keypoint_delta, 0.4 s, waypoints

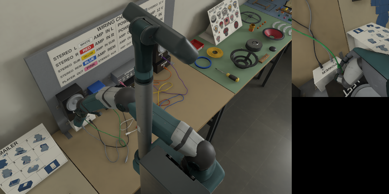R -366 1159 809, -4 69 73, -57 58 -58, 1, tips 18 35 107, 19 57 108, 7 45 62. Base. Camera 1326, 0 77 64, 100 0 0

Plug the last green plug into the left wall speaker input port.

R489498509506507493511501499t500505498i501495497m500500500 B500500500
